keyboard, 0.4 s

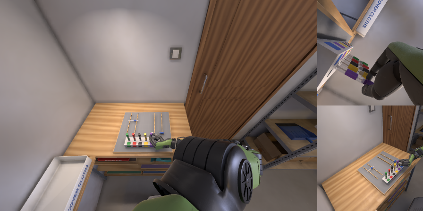R -45 635 365, -65 4 76, -76 -1 -65, 4, tips 15 32 125, 16 59 126, 6 43 72, -10 41 64. Base. Head -51 44. Camera 759, 0 69 72, 100 0 0

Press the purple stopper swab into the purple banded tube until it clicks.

> f7 e2 x4 thumb 0 2 0 index 1 -2 0 middle 0 0 -3 ring 0 1 -3
